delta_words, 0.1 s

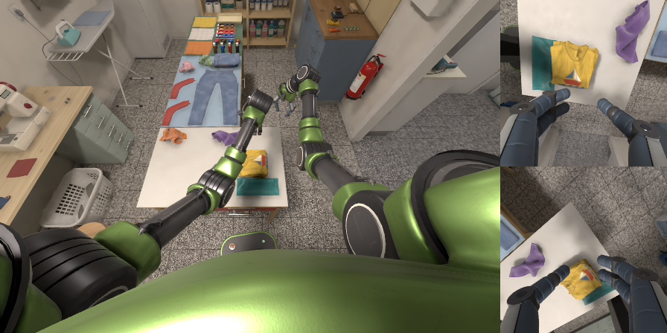R 172 661 667, -1 100 0, 85 1 -52, 40, tips 0 -29 146, 12 28 147, -12 28 147. L 30 661 551, 0 100 0, -8 0 100, 39, tips 0 29 146, 12 -28 147, -12 -28 147. Base. Head -9 63. Camera 1807, 0 89 45, 100 0 0

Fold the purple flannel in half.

R right 0 close 1t500500500i500500500m500500500 L right 0 close 1t500500500i500500500m500500500 B536548504
